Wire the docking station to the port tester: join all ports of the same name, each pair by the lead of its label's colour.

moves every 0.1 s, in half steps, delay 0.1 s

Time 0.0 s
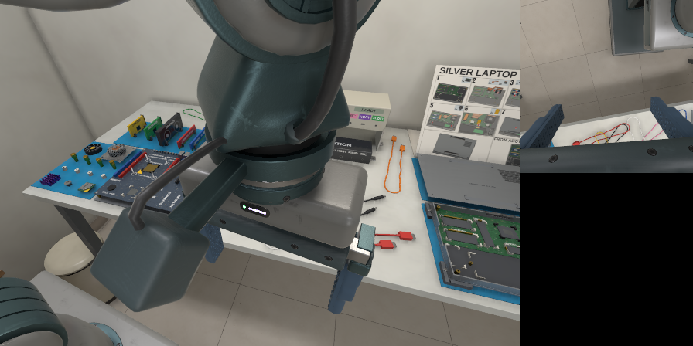C540 R497556281500600500409500541110e414485256

hold
B500500498
B501500491
B502500481
B502500470
B503500460
R500500497 B504500452
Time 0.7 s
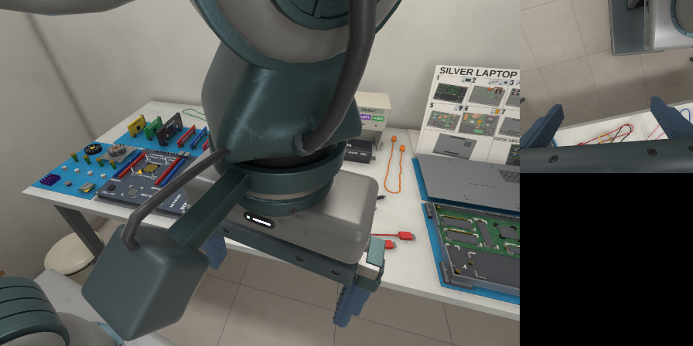C540 R498556278500600499411500545110e414485256

B505500444
B505500437
B505500430
B506500424
B506499420
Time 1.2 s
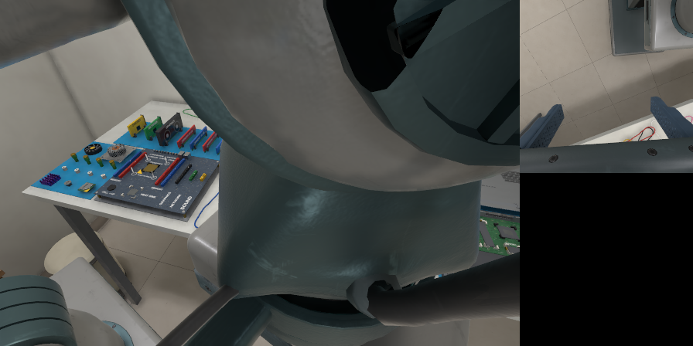C540 R501556263500600499421500562110e414485258

B507499416
B507499413
B507499411
B507499410
B507499411
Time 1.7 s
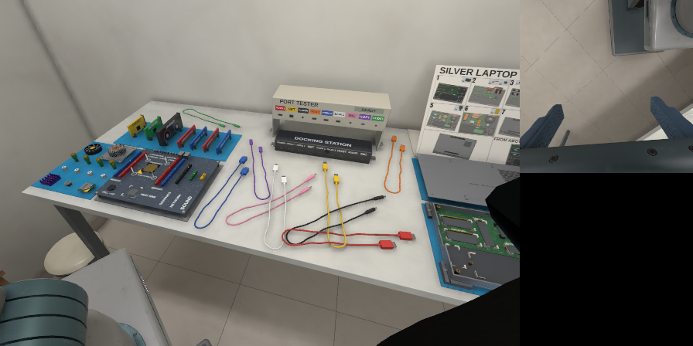C540 R500556240500600500442500582110e415485261

B507499413
B506499416
B506499419
B506499425
B506499431
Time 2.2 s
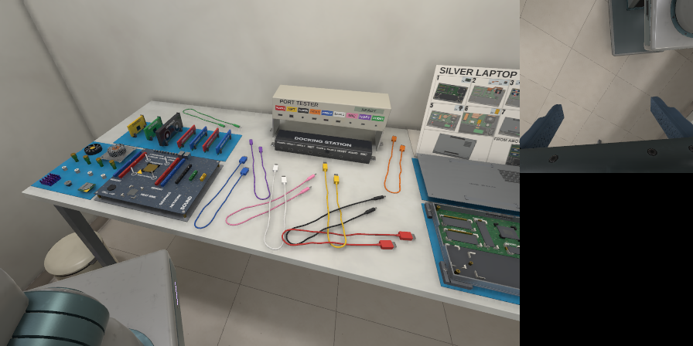C540 R491556219500600500469500595110e417485264

B505499438
B504499445
B503499454
B503500463
B502500472
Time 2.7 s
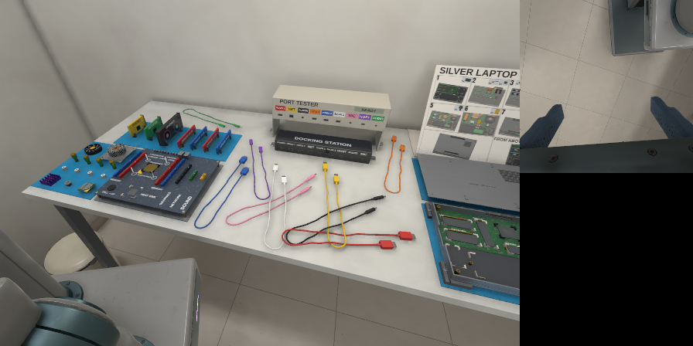C540 R482556205500600500490500599110e419485265

B502500481
hold
R501500502 B501500501
R503500501 B502500511
B505500520
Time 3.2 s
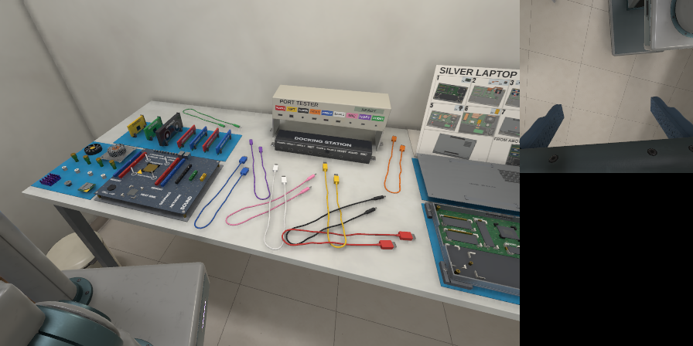C540 R479556202500600500496500600110e420485266

B509500530
B512500539
B514500547
R500500502 B516500555
B519501562
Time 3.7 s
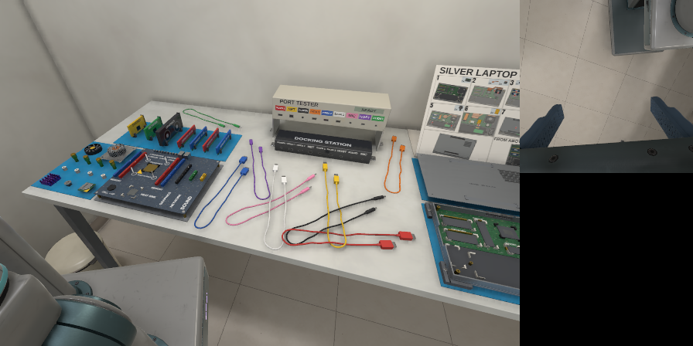C540 R490556209500600500486500599110e425485265

B521501569
B522501576
B524502580
R500500500 B525502586
B527502589
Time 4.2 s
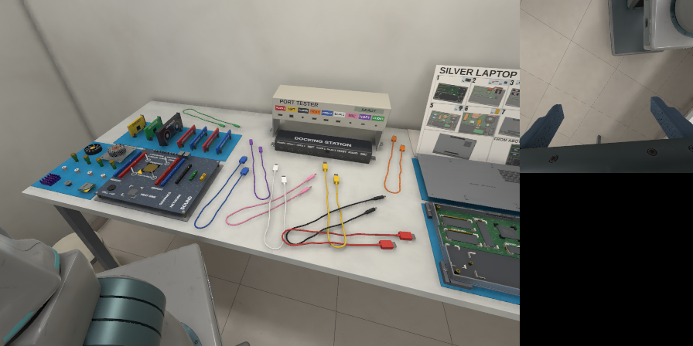C540 R512556227500600500463500593110e435485267

R502500502 B527502591
B528503593
B527503594
B528503593
B527503589
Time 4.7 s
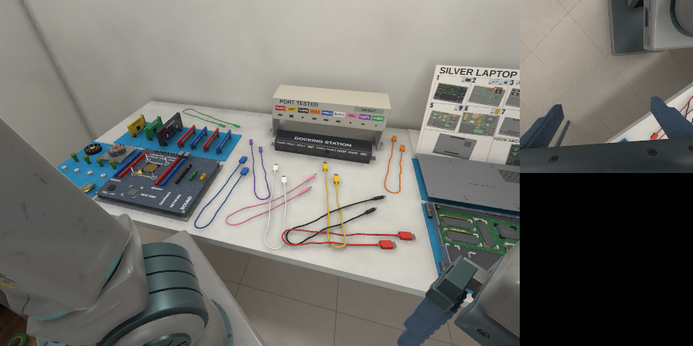C540 R532556255500600500439500579110e448485273

B527503587
B525503583
B524502579
B523502573
B522502567
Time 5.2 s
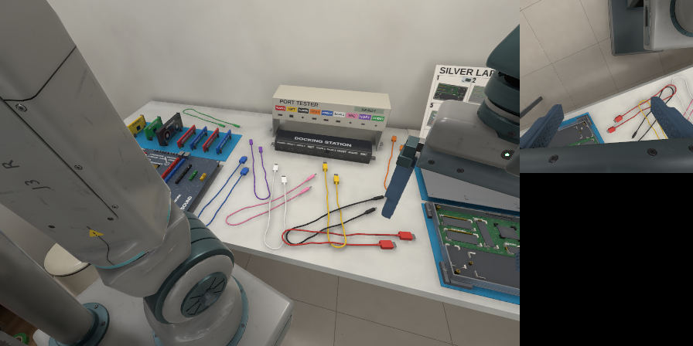C540 R544556291500600499418500557110e458485282

B519502561
B517502554
R500500497 B514501546
B512501538
B509501529
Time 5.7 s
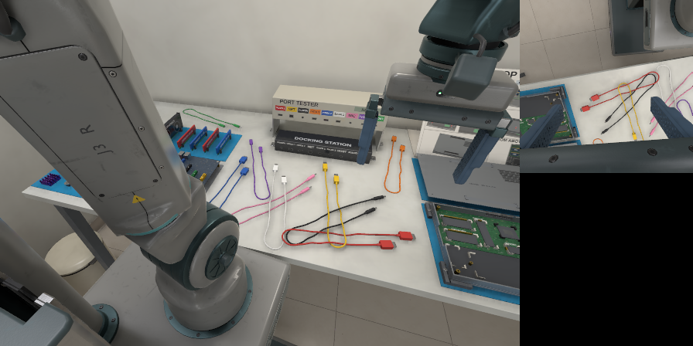C540 R545556320500600499407500536110e464485291

R500498497 B507501522
B504501513
hold
hold
hold
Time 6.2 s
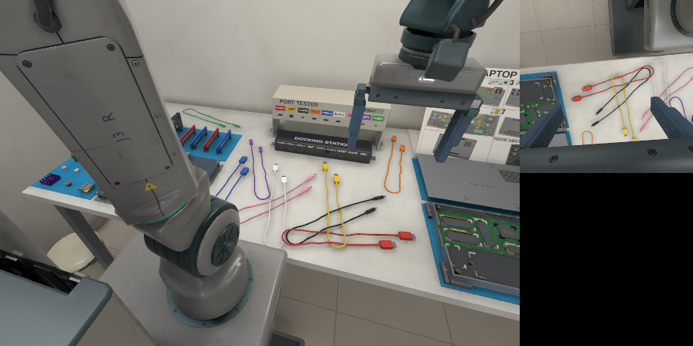C540 R545556329500600499405500530110e465485294

hold
B500500500
R500492500e500492500
R500476500e500478500
R500462500e500462500
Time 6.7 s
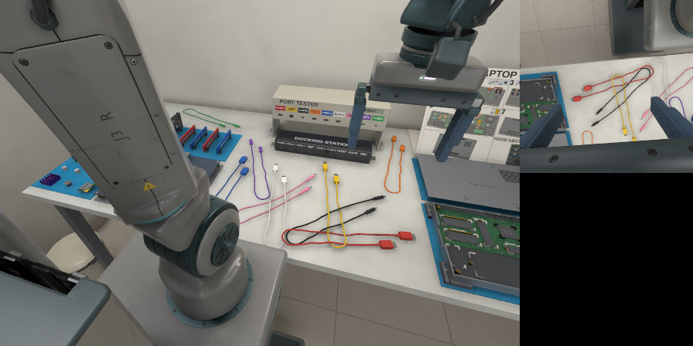C540 R545555328500600500405500530110e465484294

R500462500e500458500
R500472500e500468500
hold
hold
R500500500
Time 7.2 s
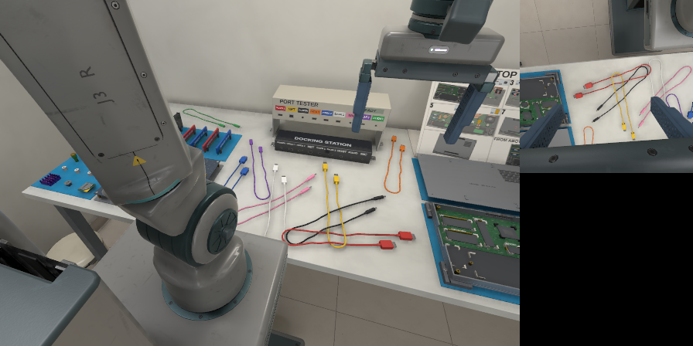C540 R545548328500600500405500530110e465477294

hold
hold
R495510529504500499460
R487522562510500497460
R482536596522500493460
R481540614534500489460
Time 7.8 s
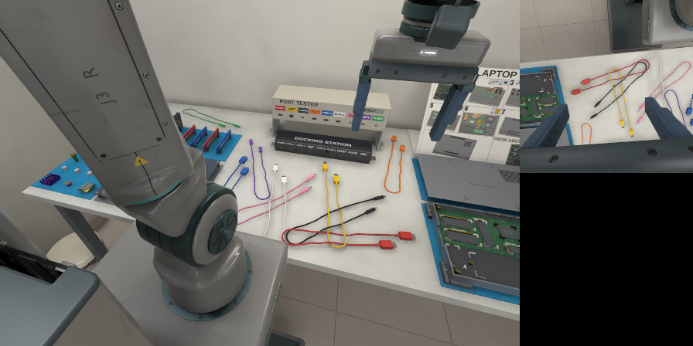C540 R544550334501600503405500530080e466477294

R480542626545500486460
R479542631551500484473
R477542632555500483500
R478540630554500485500
R479536621548500487500
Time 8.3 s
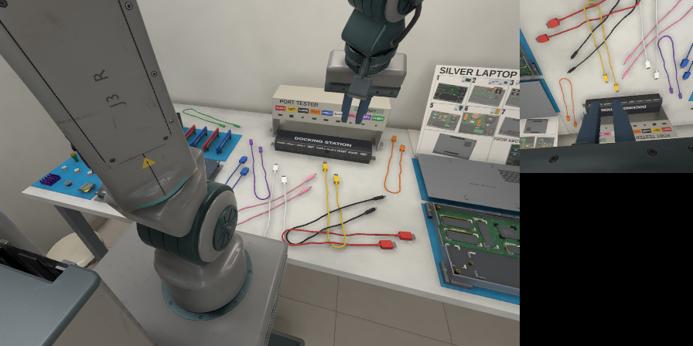C540 R539561365512592538404500529014e467477292

R482534612539500488500
R486528588524500492500
R490522560514502495500
R494512532
R497504512502500499500
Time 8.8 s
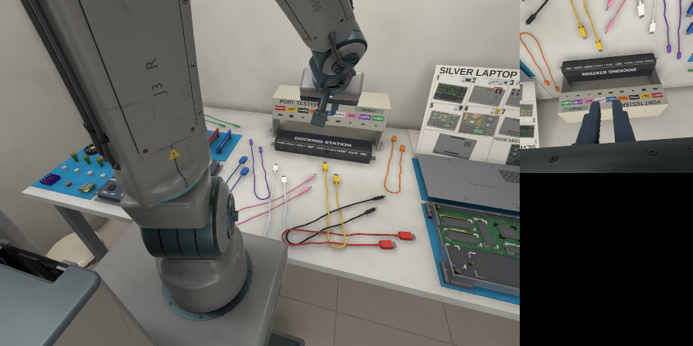C540 R534569390519576562404500529014e476476297

hold
hold
hold
R510514507498498501515
R522530513494496502500
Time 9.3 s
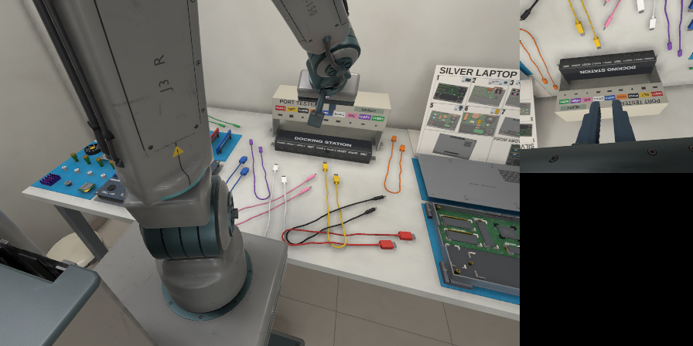C540 R534570392519576562404500529014e477476298

R529554518488496504500
R529568518482494503500e472500672
R527578520481492502500e468516700
R534598519478492504500e499540701
R540614520473490508500e528562689
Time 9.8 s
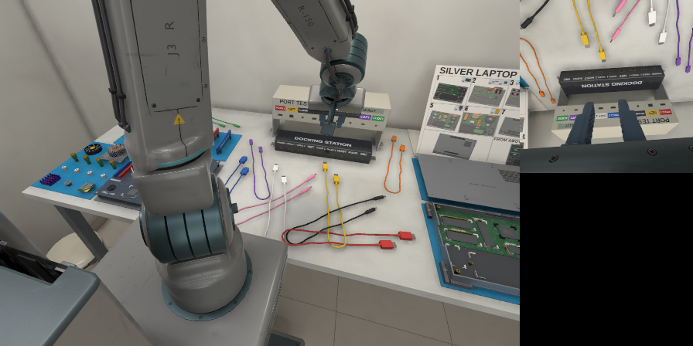C540 R540583396514583555403500525029e475477330

R542624519469488509500e541582674
R537622522468486507500e545592652
R536616521472488503500e544594625
R535608516477492502500e543588600
R524590512486494501500e536572571
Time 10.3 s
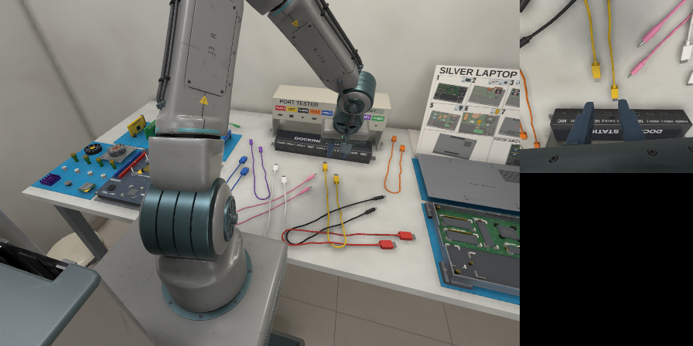C540 R550612401505594533401500515029e484496371

R513566508493496500500
R507534502497500500500
R503512500
hold
hold
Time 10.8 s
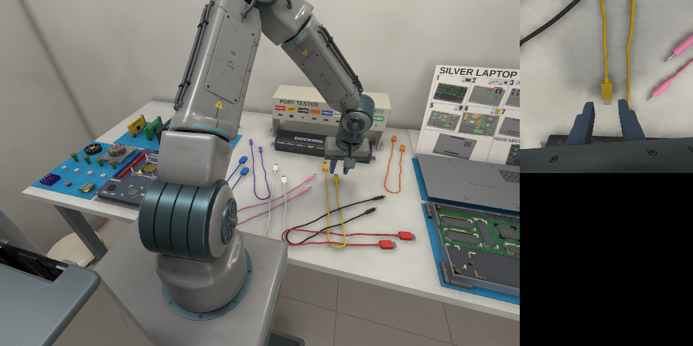C540 R554627403503596526401500512029e490508382

hold
hold
R500520493500506500500
R499540488500510500500
R497548490
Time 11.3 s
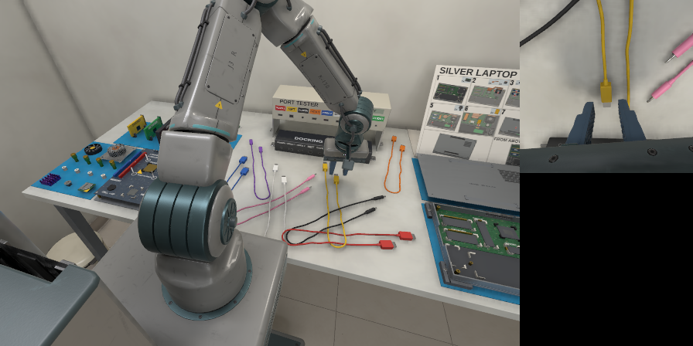C540 R553628403504596526401500514029e490508382

R499540496499504498500
R499522498
hold
R500504500
hold
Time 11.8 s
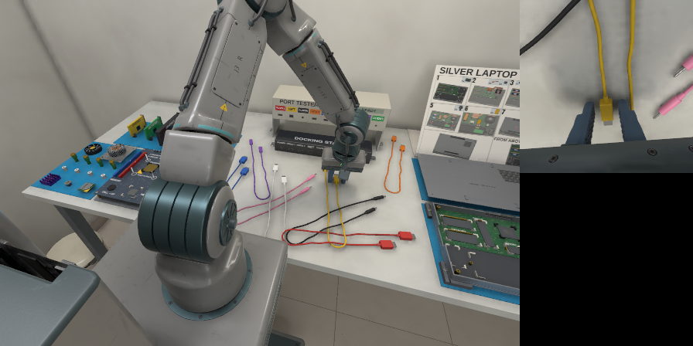C540 R553635401505597526402500517029e493512384

R500500500500500500500
hold
hold
R497502500
R496504501500500500471
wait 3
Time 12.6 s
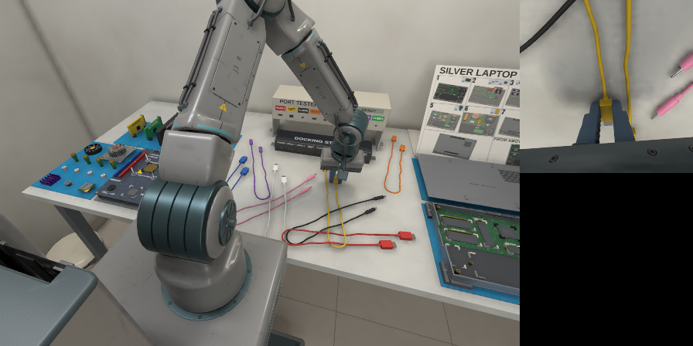C540 R552635402505597526402500518014e493512384

R502504499500500500500
hold
hold
R510476493500508500500
R521448482500520500500
R551442454500542500500
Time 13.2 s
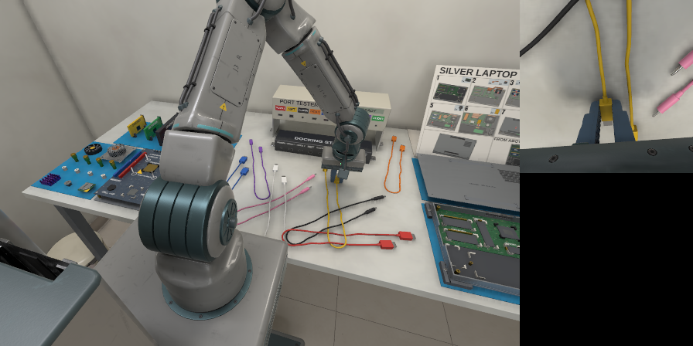C540 R553634401505597526402500519014e493511384

R579458428500560500500e514494489
R598482414500574500500e531514501
R598496411500576500500e542528509
R590514414500570500500e551538511
R580526424500560500500
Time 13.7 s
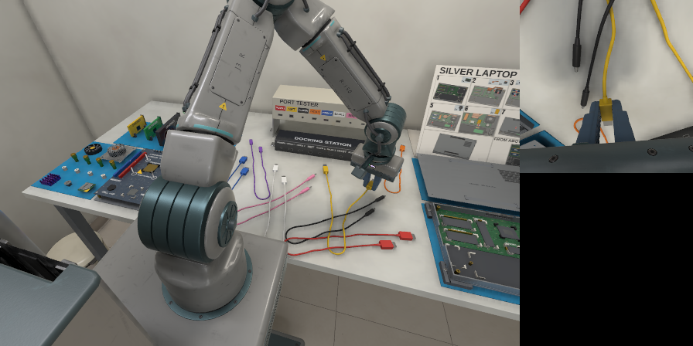C540 R574625382518597519428500569014e497510381

R553540447500540500500
R525544474500520500500
R507536492499508498500
R502520499
R498508501500500500500
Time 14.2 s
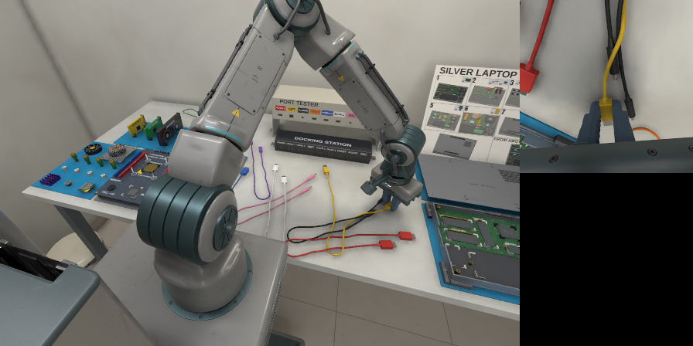C540 R584634373522597514448500586014e508519383

hold
R500500500
hold
hold
hold
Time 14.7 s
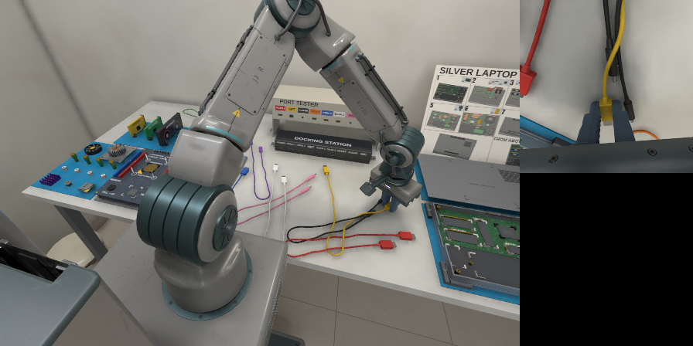C540 R583635373522597514448500585014e508519384

hold
R500500500500500500510
R500500500500500500507
R500498500
hold
hold
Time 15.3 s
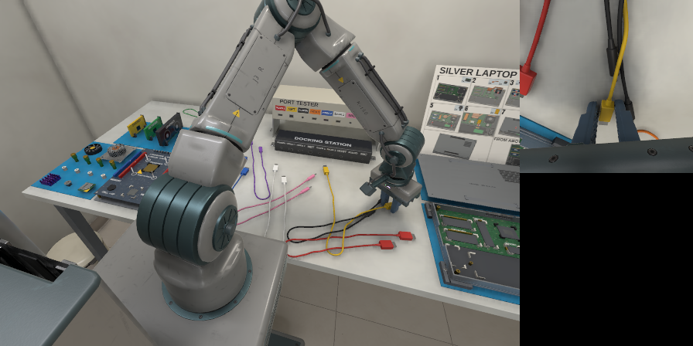C540 R583635373522597514448500585021e508519384

hold
R500494500
R500484500
R495470504500500500503
R480460513e463476501
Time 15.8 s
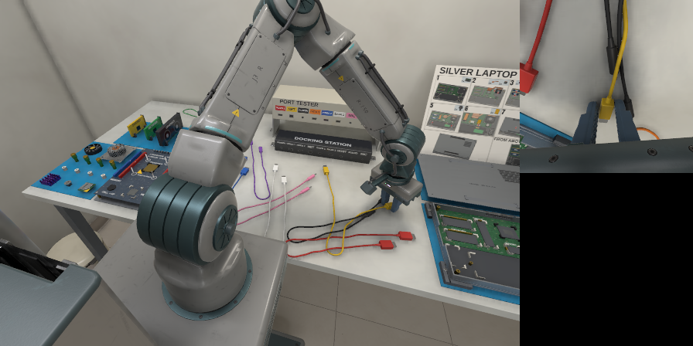C540 R583633373522597514448500585021e507518383

R458456527498498501500e442470506
R431464547498498504500e423472511
R409478562496498505500e411476515
R396490568495498506500e404484515
R395494570493498508500e404490515
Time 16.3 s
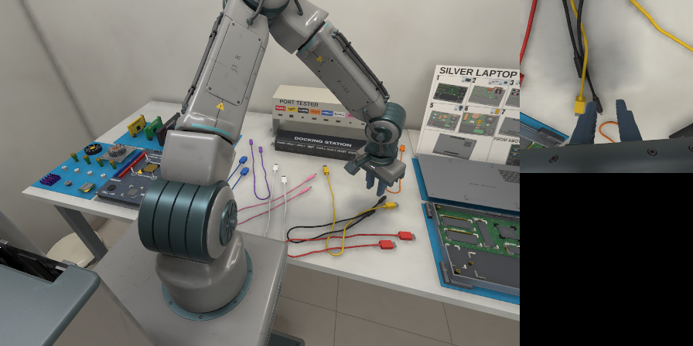C540 R571625381520597513447499585024e492512385

R395496570494498509500e406496511
R396496568496498508500e408498507
R398500564496498505500e412502503
R407504560496498505500e422506503
R431514545e446512505
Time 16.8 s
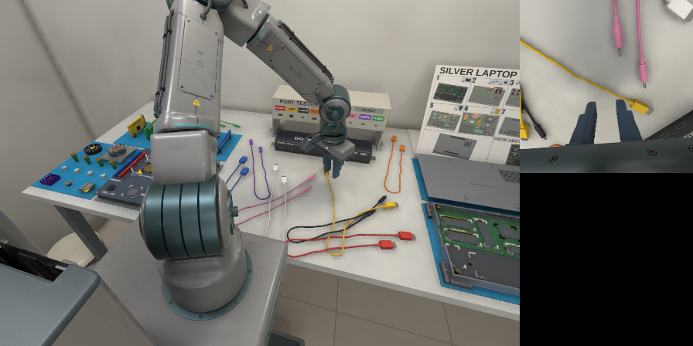C540 R544624399514599509446500584024e468510387

R457520530
R481516514
hold
hold
hold
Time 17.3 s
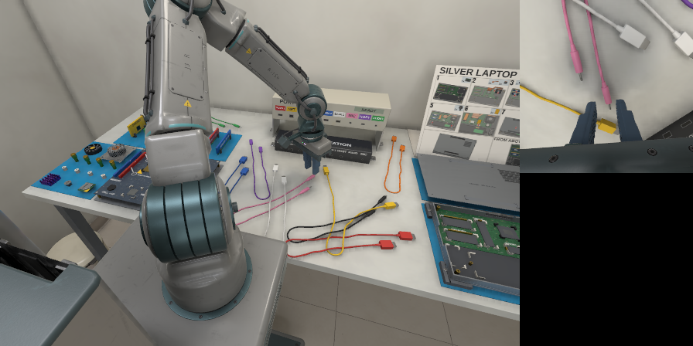C540 R534627405512599508445500584024e460513388

R499516498500484503500
R497532500500472503500
R499540498500478500500
R502536499500492500500
R499526498
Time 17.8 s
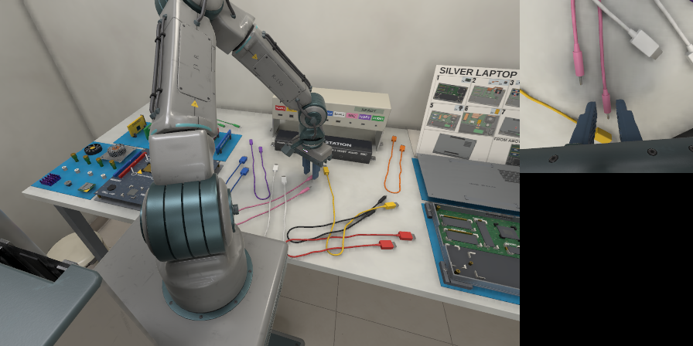C540 R534632405510599509435500576024e465513389

R502518499500500500500
hold
hold
hold
R500504500500500500476
hold
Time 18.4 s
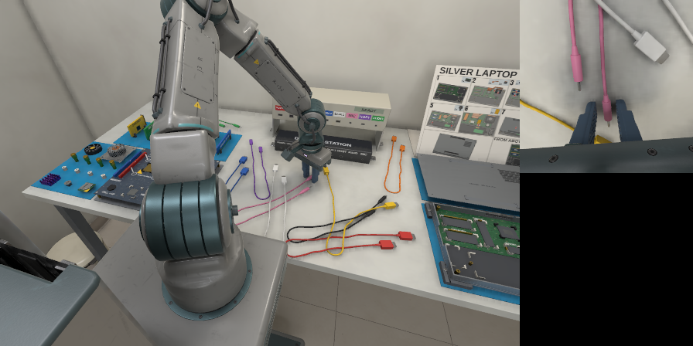C540 R534635405510599509435500576024e467515390

hold
R498504501
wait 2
R510474503500494500500e495490494
R526446505500486500500e501478484
R566440511501474502500e536482488
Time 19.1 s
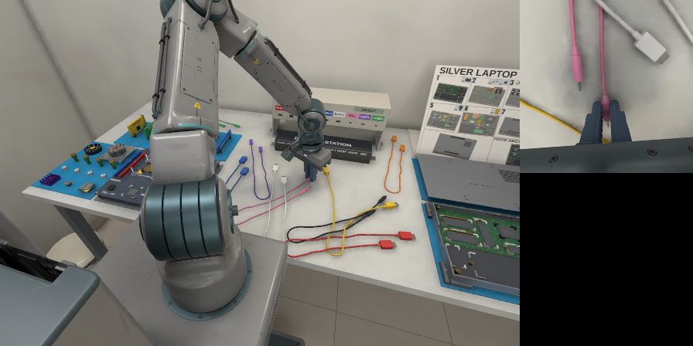C540 R534634405510599509434500575009e466514390

R602460513501462502500
R630482517498452501500
R634496519500448500500
R627508522502452499500e612548508
R614520522502460499500e600556510
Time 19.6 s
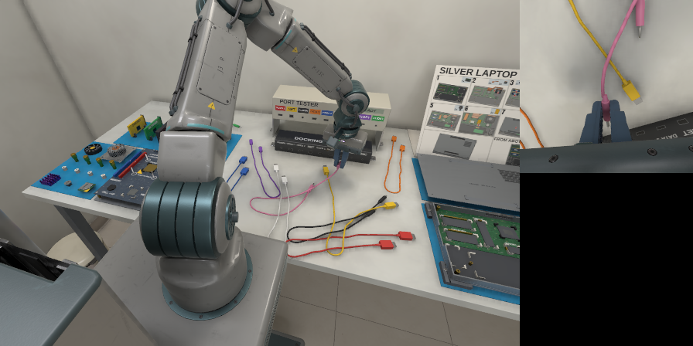C540 R559625409506599511413499549009e485516389

R578536524500472500500e573556510
R541542521502486499500e547544509
R514532515502494499500
hold
hold
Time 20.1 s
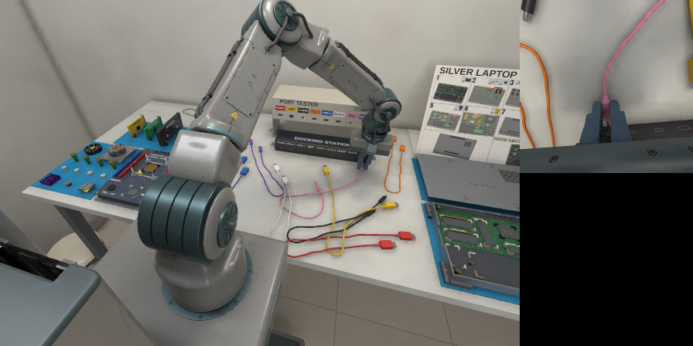C540 R577633414503599513404499529009e502527392

hold
hold
hold
R502498503
R505496506
R504494509
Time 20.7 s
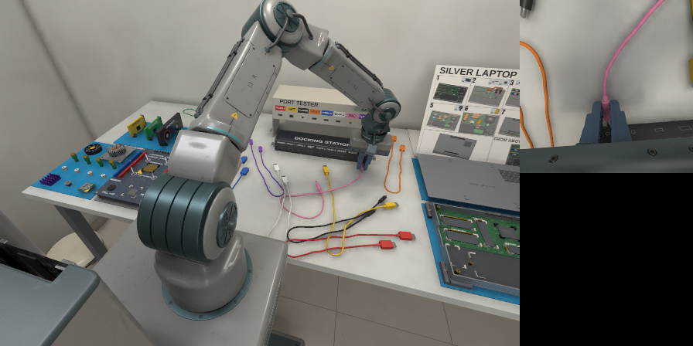C540 R577633414503599513404499528009e502528392

R504496509
R503498510
R504500512
R504500512
R503500510
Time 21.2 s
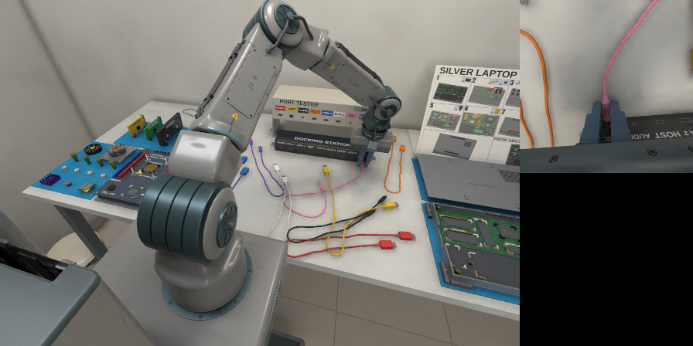C540 R578632417503599513404499528009e502529392

R504498512
R504498515
R506498518
R507498520
R506498518
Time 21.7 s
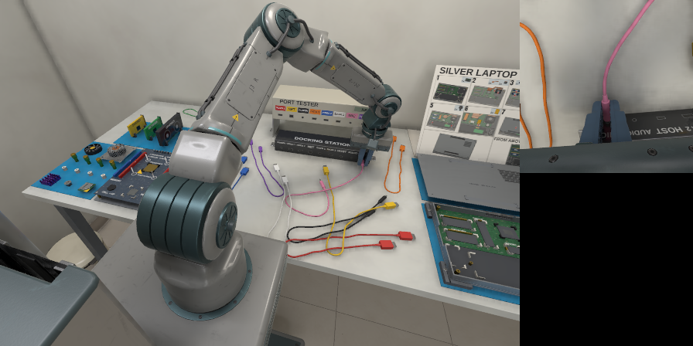C540 R578632418503599512404499528009e503530393

R507498522
R508498524
R508498524
R507500525
hold
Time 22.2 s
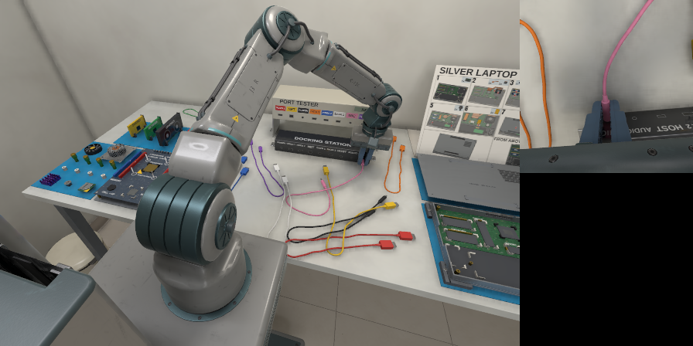C540 R579632419502599511404499528009e503532393

hold
hold
R503498508
R500498500
R499498498
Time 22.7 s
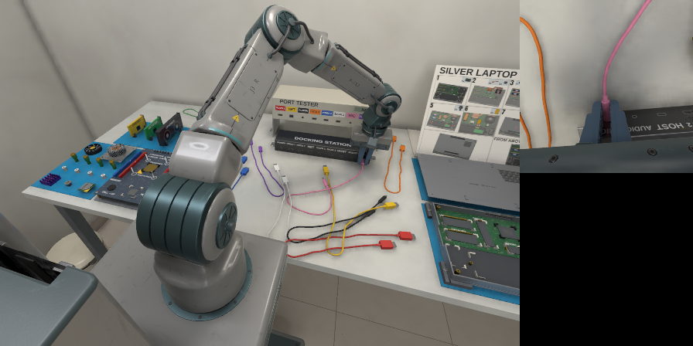C540 R579632420503599511404499529009e503531393

R499498498
hold
hold
R498498501500500500510
R500498500500500500507
R500496500
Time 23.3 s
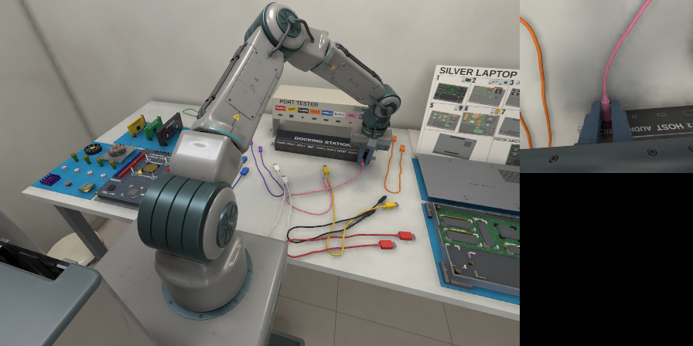C540 R579632420503599513404500529019e503530393

R502494499
R500484500
R494472502500500500514e489488498
R470460503503496500500e468470497
R437458500503490500500
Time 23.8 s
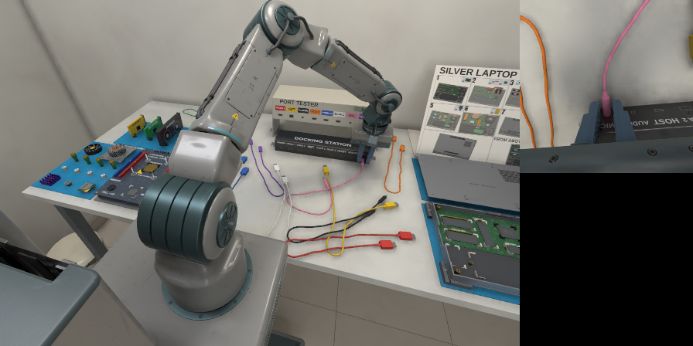C540 R579629420504599513404500529024e502529392

R399468499504482499500
R372484499506474498500
R356494501506468498500e417430470
R352498499507464500500e422436463
R352500499507464500500e431440459
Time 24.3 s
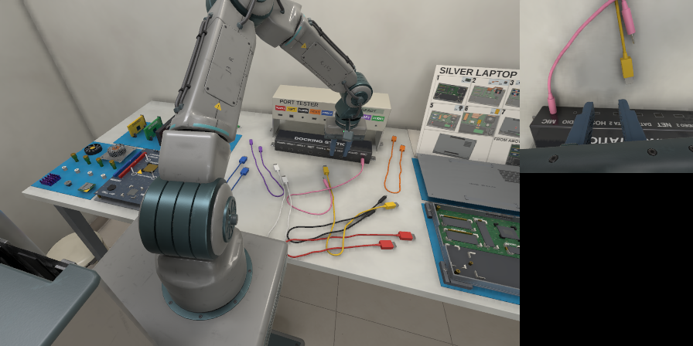C540 R553623420502598518401500512030e485513387

R353500498508464501500e443444455
R357500500508468501500e447450457
R366506498506474501500
R394516500503482500500
R429524499501490502500
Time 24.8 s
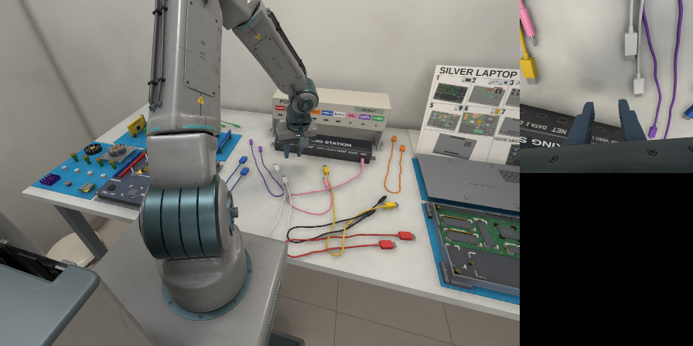C540 R517623420496597525401500483030e470499377

R466518498
R489508498
hold
R501500502
hold
